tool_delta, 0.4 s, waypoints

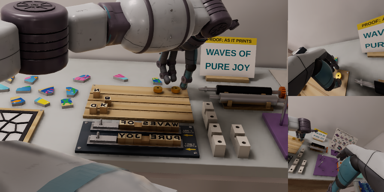R 384 189 651, 0 100 0, 37 0 93, 119, tips 21 -14 152, 30 130 154, 6 130 155. L 119 454 1027, 0 100 0, 63 0 -77, 34, tips 22 -31 153, 34 -85 154, 9 -85 155. Camera 502, 2 45 90, 100 -5 0

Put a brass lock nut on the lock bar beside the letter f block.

R500500500 L500498519500499499497t500498500i500500501m500502500
